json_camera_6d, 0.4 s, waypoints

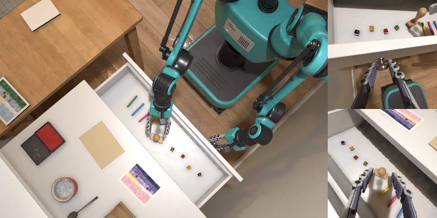R -27 94 1173, -12 71 69, -98 -19 3, 56. L 222 153 1226, -50 24 83, -64 -75 -17, 32. Camera 1933, 0 -18 -98
{"right": {"position": [-0.027, 0.094, 1.173], "rotation": [-0.156, 0.674, -0.722, -0.980, -0.195, 0.031], "gripper": 0.056}, "left": {"position": [0.222, 0.153, 1.226], "rotation": [-0.581, 0.616, -0.531, -0.639, -0.750, -0.171], "gripper": 0.032}}

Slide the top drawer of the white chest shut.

{"right": {"position": [-0.011, 0.019, 1.098], "rotation": [-0.157, 0.675, -0.721, -0.980, -0.195, 0.031], "gripper": 0.096}, "left": {"position": [0.219, 0.155, 1.225], "rotation": [-0.578, 0.622, -0.528, -0.640, -0.747, -0.179], "gripper": 0.000}}
